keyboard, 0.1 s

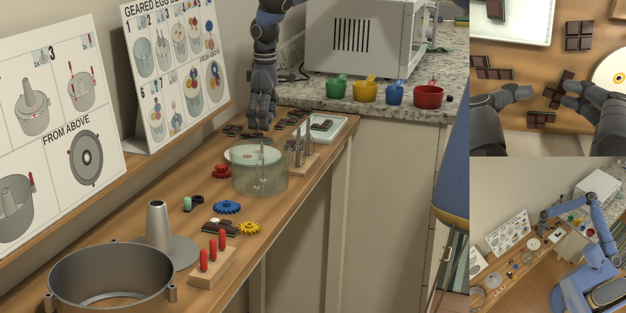R 81 604 1775, 1 100 1, -33 1 -94, 47, tips 0 -36 159, 15 34 160, -15 34 160. Base. Camera 638, 0 36 93, 100 0 0

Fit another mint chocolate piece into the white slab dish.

> a7 f2 s2 e4
